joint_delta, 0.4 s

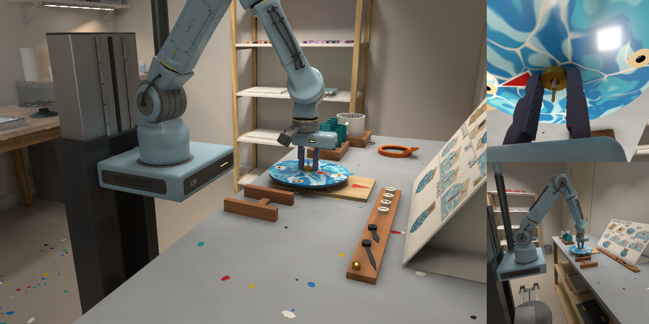R joints 11 32 15 122 -25 32 -81, 482 8 48, 0 1 -100, -100 0 0, 24. Torso joints 524. Base. Camera 766 -926 364, -42 86 -30, 90 43 -1

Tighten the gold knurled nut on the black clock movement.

R368495349491675489879476
